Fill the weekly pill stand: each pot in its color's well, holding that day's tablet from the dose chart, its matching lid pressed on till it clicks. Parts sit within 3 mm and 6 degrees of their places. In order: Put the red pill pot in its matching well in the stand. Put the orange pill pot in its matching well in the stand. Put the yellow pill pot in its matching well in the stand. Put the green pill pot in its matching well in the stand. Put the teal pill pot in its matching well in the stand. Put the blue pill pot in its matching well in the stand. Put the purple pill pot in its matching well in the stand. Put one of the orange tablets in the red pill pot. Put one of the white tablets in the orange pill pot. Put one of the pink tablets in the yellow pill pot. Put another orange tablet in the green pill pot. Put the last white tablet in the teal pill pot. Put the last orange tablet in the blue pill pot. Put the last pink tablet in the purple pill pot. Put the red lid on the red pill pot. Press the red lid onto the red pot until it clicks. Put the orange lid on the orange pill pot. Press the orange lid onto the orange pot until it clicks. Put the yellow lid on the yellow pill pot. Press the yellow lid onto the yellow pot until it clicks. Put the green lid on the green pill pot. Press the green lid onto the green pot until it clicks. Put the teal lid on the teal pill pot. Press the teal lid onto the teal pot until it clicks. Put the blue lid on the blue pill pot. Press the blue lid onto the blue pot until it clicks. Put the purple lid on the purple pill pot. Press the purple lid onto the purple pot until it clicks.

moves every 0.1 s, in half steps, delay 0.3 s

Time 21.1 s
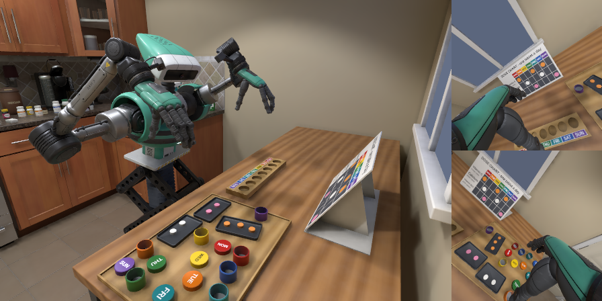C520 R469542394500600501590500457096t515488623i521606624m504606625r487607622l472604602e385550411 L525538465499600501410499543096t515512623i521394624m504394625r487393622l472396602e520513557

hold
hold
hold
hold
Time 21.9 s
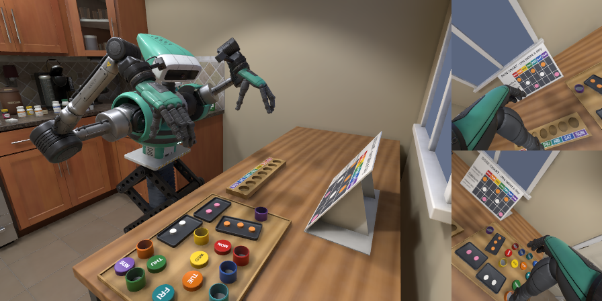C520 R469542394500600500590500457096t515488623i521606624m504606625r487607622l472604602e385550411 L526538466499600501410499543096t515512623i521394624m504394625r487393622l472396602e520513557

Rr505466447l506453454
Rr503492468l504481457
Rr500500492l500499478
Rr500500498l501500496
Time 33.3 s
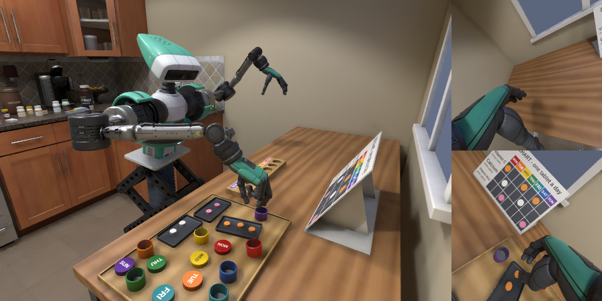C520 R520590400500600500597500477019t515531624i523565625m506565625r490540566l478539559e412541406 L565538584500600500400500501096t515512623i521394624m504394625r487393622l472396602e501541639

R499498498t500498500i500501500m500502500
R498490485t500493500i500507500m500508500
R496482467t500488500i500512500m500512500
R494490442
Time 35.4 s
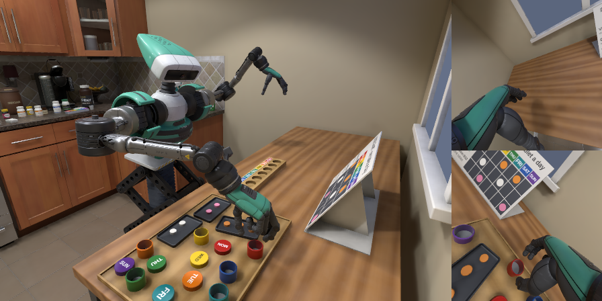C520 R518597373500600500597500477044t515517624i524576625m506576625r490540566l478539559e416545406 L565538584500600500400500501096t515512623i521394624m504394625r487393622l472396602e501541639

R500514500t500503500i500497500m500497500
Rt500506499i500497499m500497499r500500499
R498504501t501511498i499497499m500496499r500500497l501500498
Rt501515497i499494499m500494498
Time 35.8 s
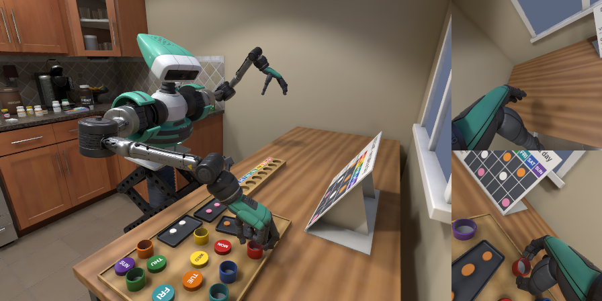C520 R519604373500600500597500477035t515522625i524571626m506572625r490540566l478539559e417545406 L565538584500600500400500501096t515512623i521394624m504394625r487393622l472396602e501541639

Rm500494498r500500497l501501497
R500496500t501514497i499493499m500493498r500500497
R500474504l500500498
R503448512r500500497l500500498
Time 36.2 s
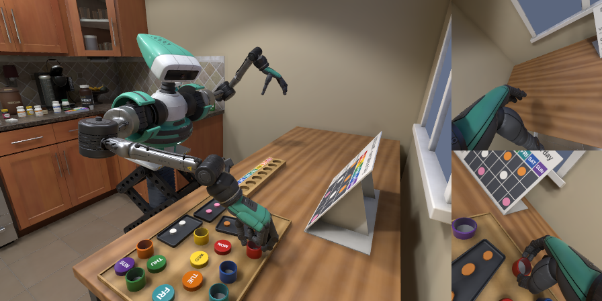C520 R519604373500600500597500477033t515523624i523571625m506572625r490540564l479539558e417546406 L565538584500600500400500501096t515512623i521394624m504394625r487393622l472396602e501541639

R510436539l500500498
R519440568r500500497l500501498
R526462590
R528484601r499501498l500501498e513486501
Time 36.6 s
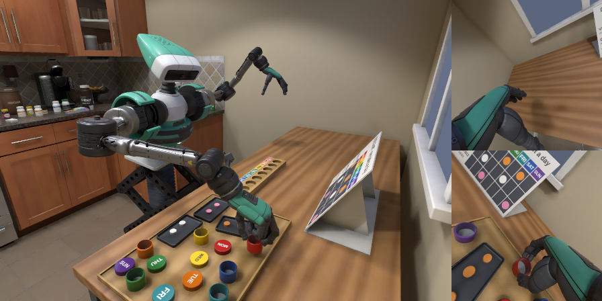C520 R519599375500600500597500477033t515524624i523571625m506571625r490540561l479540555e416544406 L565538584500600500400500501096t515512623i521394624m504394625r487393622l472396602e501541639

R528496605e518484503
R529500607e524484504
R529500607r500501499l500501499
R529498607
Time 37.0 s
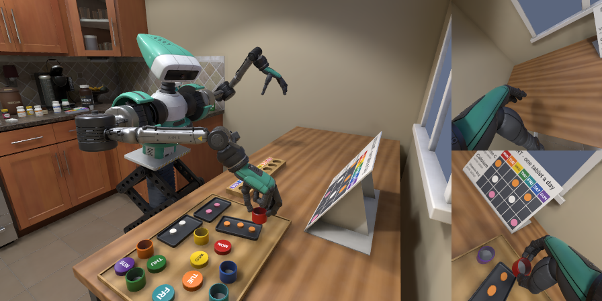C520 R525590393500600500597500477033t515524624i523571625m506571625r490540558l479541553e417541406 L565538584500600500400500501096t515512623i521394624m504394625r487393622l472396602e501541639

R529500607
R529500607500500500500r500502499
R528502605e556482517
R528502605e562478523
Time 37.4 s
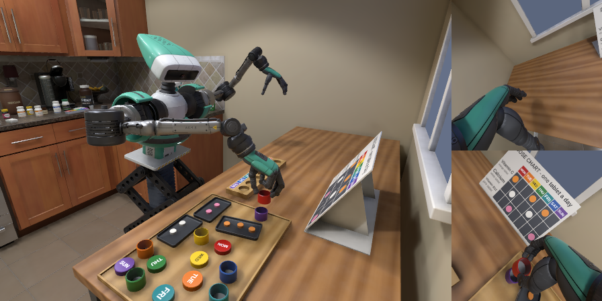C520 R531590416500600500597500477033t515524624i523571625m506571625r490542556l478542551e423538407 L565538584500600500400500501096t515512623i521394624m504394625r487393622l472396602e501541639

R529502607
R529504607
R529504607
R528504605e574488546
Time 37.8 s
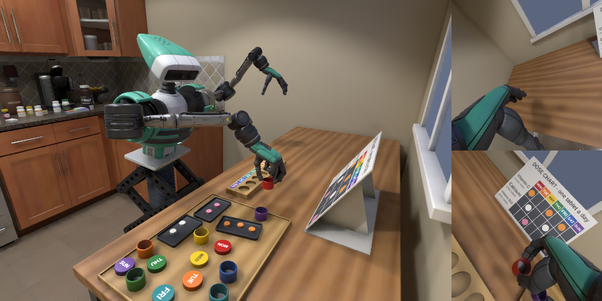C520 R538590439500600500597500477033t515524624i523571625m506571625r490543556l478542551e435535411 L565538584500600500400500501096t515512623i521394624m504394625r487393622l472396602e501541639

R528504605e572490551
R529504607e571492557
R529506607e570498562
R528508605e566500567
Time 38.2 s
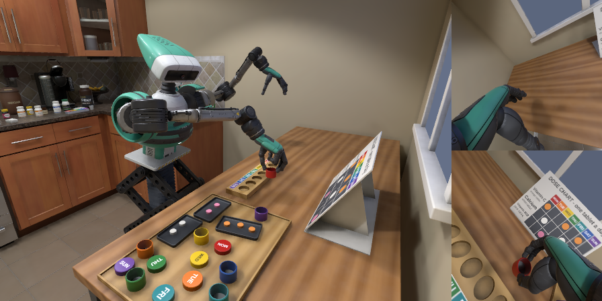C520 R545592462500600500597500477033t515524624i523571625m506571625r490543556l478542551e451533419 L565538584500600500400500501096t515512623i521394624m504394625r487393622l472396602e501541639

R528504605e562502572
R528506605500500500500e558506577
R526506602e554508582
R525504596e543504579
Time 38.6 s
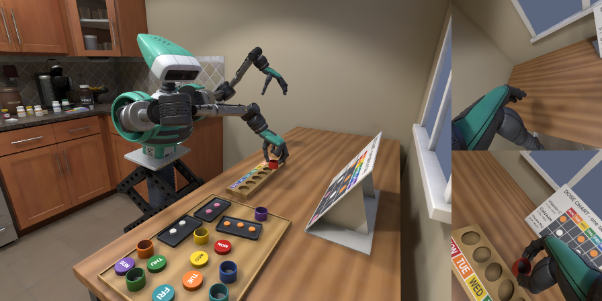C520 R552593485500600500597500477033t515524624i523571625m506571625r490543556l478542551e466532432 L565538584500600500400500501096t515512623i521394624m504394625r487393622l472396602e501541639

R519504575
R514502553502500499500
R507502526
hold
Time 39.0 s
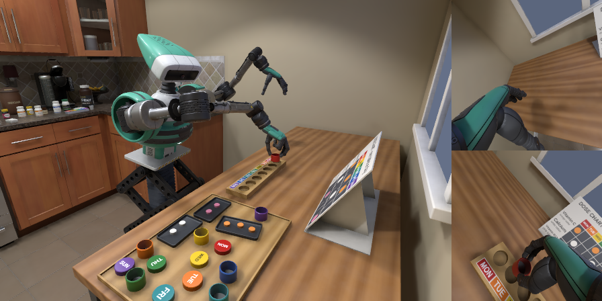C520 R558594507500600499597500477033t515524624i523571625m506571625r490543556l478542551e477533450 L565538584500600500400500501096t515512623i521394624m504394625r487393622l472396602e501541639

hold
hold
hold
hold
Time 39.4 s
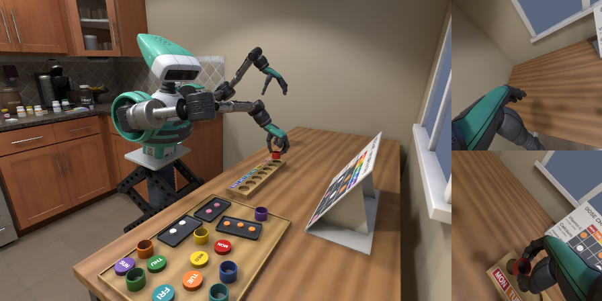C520 R560595515500600500597500477033t515524624i523571625m506571625r490543556l478542551e480534456 L565538584500600500400500501096t515512623i521394624m504394625r487393622l472396602e501541639

hold
R507506507503500501500
R513514513504500502500e509522514
R509520511e507530507
R503522505e504530500
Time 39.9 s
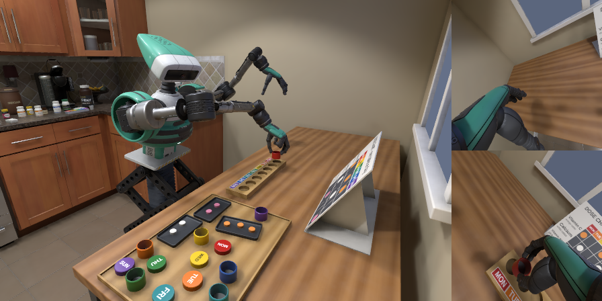C520 R560595515500600500597500477033t515524624i523571625m506571625r490543556l478542551e480535456 L565538584500600500400500501096t515512623i521394624m504394625r487393622l472396602e501541639

R500522500e503528498
R499522498e501524497
R499514498502500499500e501520497
R500512500t500510498i500495499m500495499e501518497
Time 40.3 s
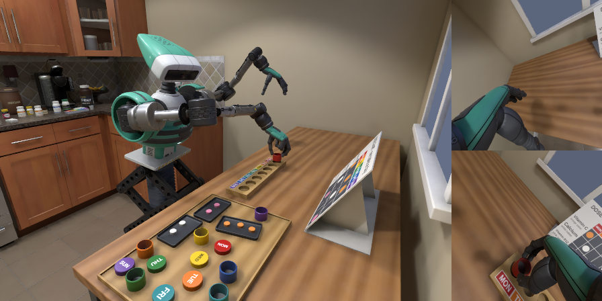C520 R562599517499600502597501477033t515524624i523571625m506571625r490543556l478542551e482540457 L565538584500600500400500501096t515512623i521394624m504394625r487393622l472396602e501541639

R500508500t500504500i500498500m500498500e502512499
R500504500t500499500i500501500m500501500
Rt500499500i500502500m500501500
Rt500499500i500502500m500502500
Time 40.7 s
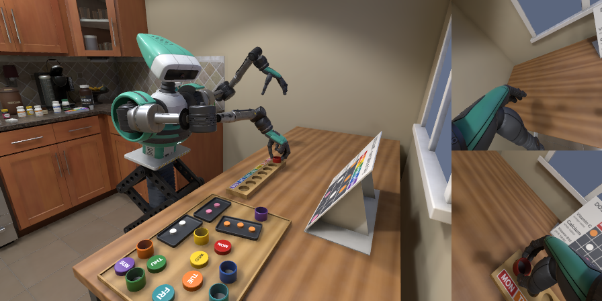C520 R562603517499600502597501477033t515523624i524571625m506571625r490543556l478542551e482544457 L565538584500600500400500501096t515512623i521394624m504394625r487393622l472396602e501541639

Rt500498500i500503500m500503500
Rt500494500i500505500m500506500r500499501l500499501
Rt500493500i500506500m500506500r500499502l500500503
Rr500498506l500499504
Rr500499504l501497504
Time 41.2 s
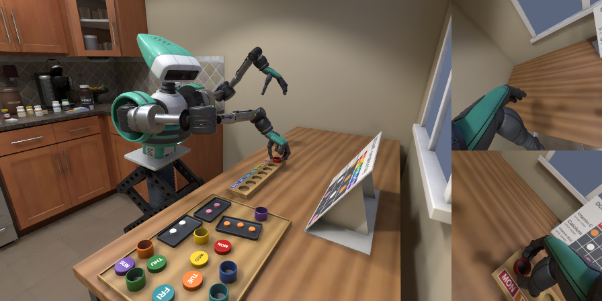C520 R562603517499600502597501477038t515521625i524573625m506574625r490543556l478542551e482545456 L565538584500600500400500501096t515512623i521394624m504394625r487393622l472396602e501541639

R499492498i500501500r500498506l501498505
R496466498r500499505
R490444488
R470440460l500500502
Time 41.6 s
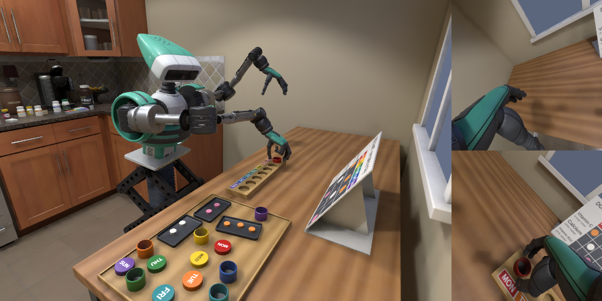C520 R562603517499600502597501477050t514515625i524579625m506580625r490541561l478540555e482545456 L565538584500600500400500501096t515512623i521394624m504394625r487393622l472396602e501541639

R451450437t500503500i500497500m500497500r500500501e466472427
R440470420t501505500i500498500m500498500l501500500e454478416
R434490414498500501500t500501500i500499500m500499500e445490412
R432498410t500500499i500499500m500499500e437496414
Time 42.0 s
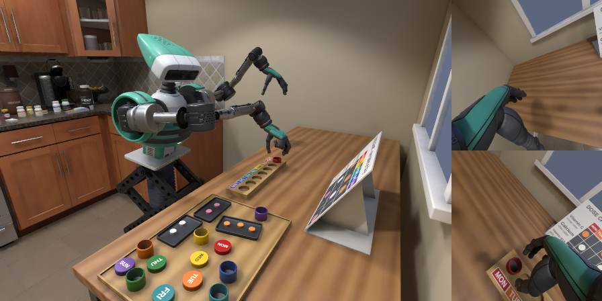C520 R559594513499600502597501477051t515514625i524579625m506580625r490540565l479539559e480541451 L565538584500600500400500501096t515512623i521394624m504394625r487393622l472396602e501541639

R432500410498500501500t500499500e430500419
R433500412l500500501e421498422
R432502410e417502432
R432500410e407504435
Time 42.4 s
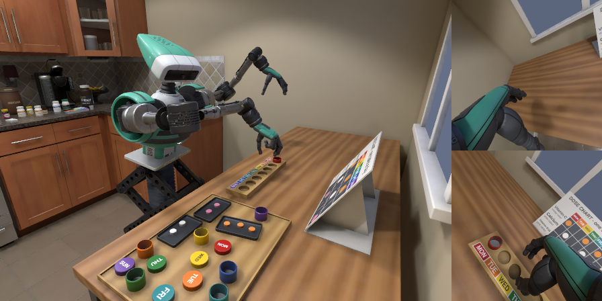C520 R545590495500600502597501477046t515517624i524578625m506578625r490540566l479539559e467538432 L565538584500600500400500501096t515512623i521394624m504394625r487393622l472396602e501541639

R433502412498500501500e403506443
R433500412
R432502410
R432502410
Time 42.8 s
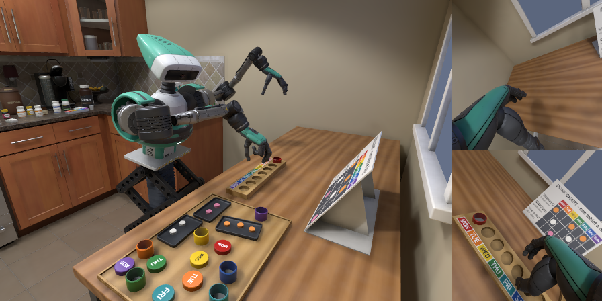C520 R530590476500600502597500477046t515516625i524577625m506577625r490540566l479539560e449538416 L565538584500600500400500501096t515512623i521394624m504394625r487393622l472396602e501541639

R433502412
R431502413498500501500
R431502413
R434504414
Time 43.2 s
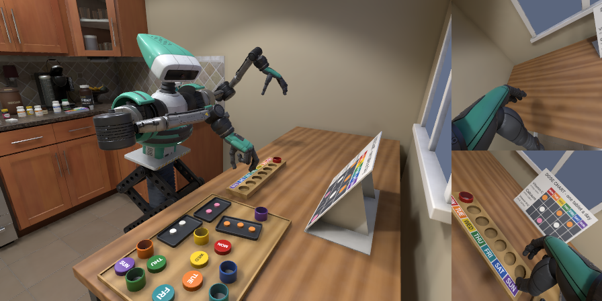C520 R514590454500600502597500476046t515516625i524577625m506577625r490540566l479539560e418543406 L565538584500600500400500501096t515512623i521394624m504394625r487393622l472396602e501541639

R434504414
R433504412498500501500
R433506412
R434506414e416518536
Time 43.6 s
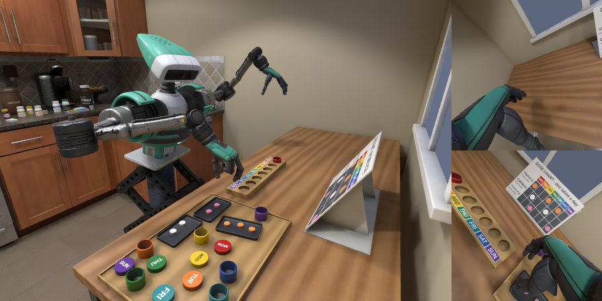C520 R501591438501600501597500477046t515516625i524577625m506577625r490540566l479539560e399546407 L565538584500600500400500501096t515512623i521394624m504394625r487393622l472396602e501541639

R432506415e426520537
R434506414499500503500e436520538
R434504414e445514537
R432508415e459512533
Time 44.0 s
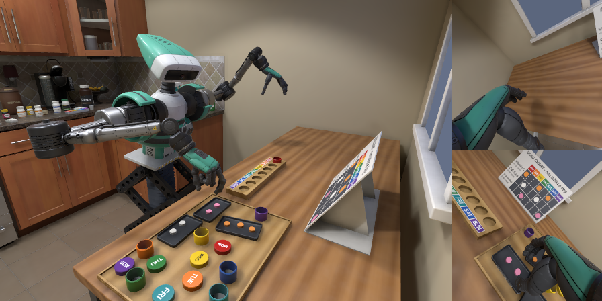C520 R486592419501600501597499476046t515516625i524577625m506577625r490540566l479539560e377549415 L565538584500600500400500501096t515512623i521394624m504394625r487393622l472396602e501541639

R434504414e464512530
R434504414e473510524
R434506414e479508520
R436506417e487506513
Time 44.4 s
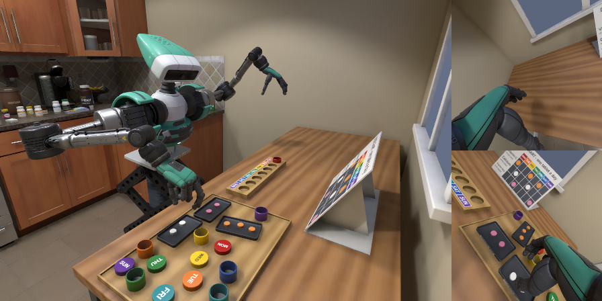C520 R471593400500600501597500476046t515516625i524577625m506577625r490540566l479539560e365553423 L565538584500600500400500501096t515512623i521394624m504394625r487393622l472396602e501541639

R443504425e493506507
R457500442499500498500
R469502463
R484502482498500501500
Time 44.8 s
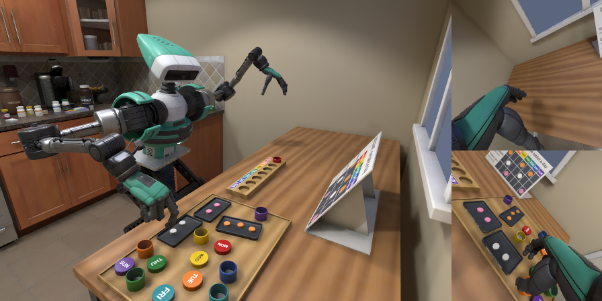C520 R456595382500600501597500476046t515516625i524577625m506577625r490540566l479539560e361555427 L565538584500600500400500501096t515512623i521394624m504394625r487393622l472396602e501541639

hold
hold
hold
hold
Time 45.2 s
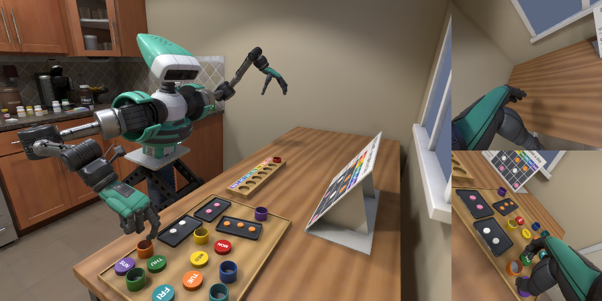C520 R449595373500600500597500476046t515516625i524577625m506577625r490540566l479539560e360556428 L565538584500600500400500501096t515512623i521394624m504394625r487393622l472396602e501541639

hold
hold
R505516504
R508532509
R505536508
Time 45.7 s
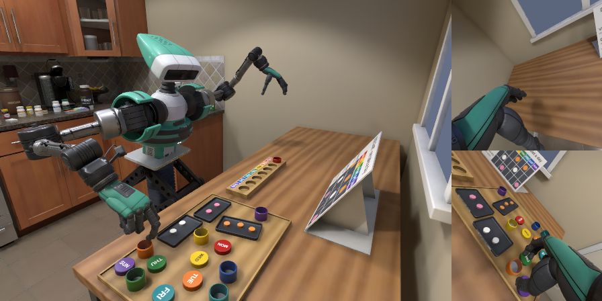C520 R449595373500600500597500476046t515516625i524577625m506577625r490540566l479539560e360555428 L565538584500600500400500501096t515512623i521394624m504394625r487393622l472396602e501541639

R502532503t500503500i500497500m500497500
R500524500t500509500i500491500m500492500
R500516500t500512500i500488500m500488500
Rt500503500i500498500m500499500l500500499
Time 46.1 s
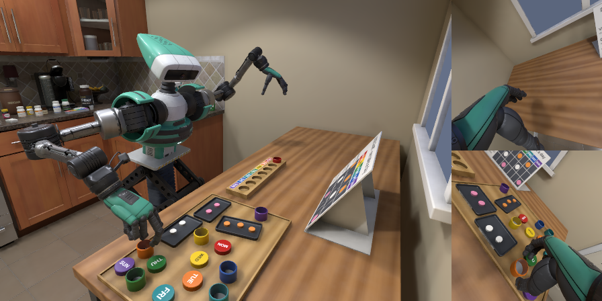C520 R450602374500600500597500476045t515516625i524577625m506577625r490540566l479539560e360555428 L565538584500600500400500501096t515512623i521394624m504394625r487393622l472396602e501541639

Rt501507498i499499499m500498499r500500498l500500498
Rt501514496i499497498m500496497r500500497l500500497
Rt501514497i499495499m500494498
R500498500t501514497i499493499m500492498r500500497l501500497
